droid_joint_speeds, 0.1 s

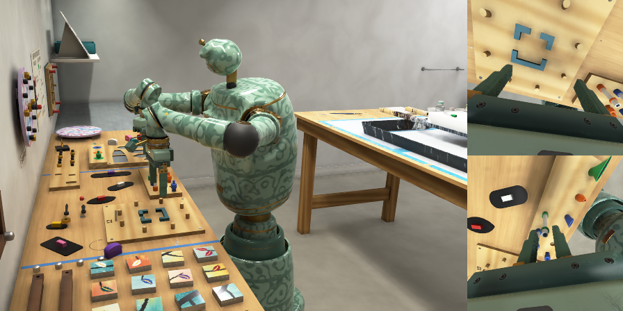R joints 104 17 -74 111 -133 133 105, 421 -29 130, 1 0 -100, -86 -50 -1, 26. L joints 114 56 -92 119 135 -113 100, 460 242 95, 1 0 -100, 0 -100 0, 110. Torso joints 215. Base. Camera 753 1453 557, -39 -88 -28, -92 40 3

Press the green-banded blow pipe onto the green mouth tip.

[0.00, 0.00, 0.00, 0.00, 0.00, 0.00, 0.00, 0.76, 0.00, 0.00, 0.00, 0.00, 0.00, 0.00, 0.00, 0.00, 0.000, 0.000, 0.000, 0.00]
